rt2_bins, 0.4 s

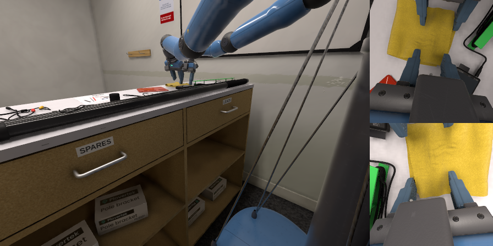R 719 -274 919, -4 29 -96, 97 25 4, 60. L 703 -187 955, 21 -51 -83, -97 -24 -10, 39. Camera -40 567 1041, 64 -69 -34, -74 -67 -2

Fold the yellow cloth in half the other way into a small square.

0 128 128 123 128 128 128 113 128 128 128 128 128 128 149
